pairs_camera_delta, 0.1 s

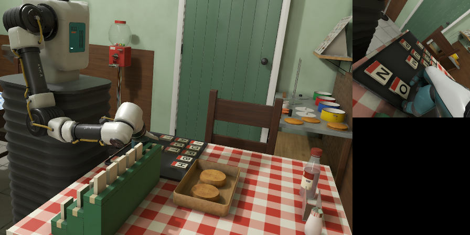R -117 155 1089, 4 96 27, 32 -27 91, 27, tips 15 17 125, 15 75 126, 7 44 74, -10 40 66, -21 39 60. Base. Camera 498, 7 -95 -29

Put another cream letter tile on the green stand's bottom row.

position x=-1 y=+6 z=+4 grip=-6 thumb thumb_x=+0 thumb_y=+5 thumb_z=+0 index index_x=+0 index_y=-5 index_z=+0 middle middle_x=+0 middle_y=+0 middle_z=+0 little little_x=+0 little_y=+0 little_z=+0 | base forward=+0 left=+0 turn_left=+0.0
